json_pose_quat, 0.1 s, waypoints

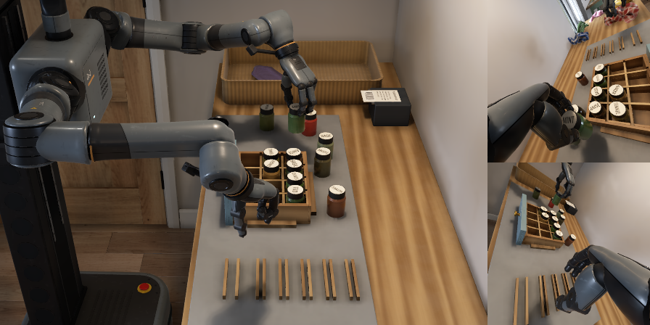R 547 -439 184, 1 -1 -100, 63 77 0, 49, tips 17 14 124, 27 79 125, 6 79 125, -13 40 67. L 642 53 188, 0 1 -100, -67 75 0, 32, tips 15 -22 123, 26 -70 125, 6 -70 125, -13 -42 57. Camera 599 -1515 1034, -5 84 -55, 100 5 -2
{"right": {"position": [0.547, -0.439, 0.184], "rotation": [0.004, 0.337, 0.942, -0.001], "gripper": 0.049, "thumb": [0.017, 0.014, 0.124], "index": [0.027, 0.079, 0.125], "middle": [0.006, 0.079, 0.125], "ring": [-0.013, 0.040, 0.067]}, "left": {"position": [0.642, 0.053, 0.188], "rotation": [0.001, -0.356, 0.934, 0.002], "gripper": 0.032, "thumb": [0.015, -0.022, 0.123], "index": [0.026, -0.070, 0.125], "middle": [0.006, -0.070, 0.125], "ring": [-0.013, -0.042, 0.057]}}

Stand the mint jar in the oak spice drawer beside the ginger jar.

{"right": {"position": [0.546, -0.439, 0.184], "rotation": [-0.001, 0.332, 0.943, 0.001], "thumb": [0.016, 0.014, 0.124], "index": [0.027, 0.080, 0.125], "ring": [-0.013, 0.040, 0.066]}, "left": {"position": [0.632, 0.025, 0.191], "rotation": [0.000, -0.351, 0.936, 0.000], "gripper": 0.017, "thumb": [0.021, -0.059, 0.109], "index": [0.024, -0.050, 0.118], "middle": [0.006, -0.051, 0.117], "ring": [-0.013, -0.041, 0.058]}}
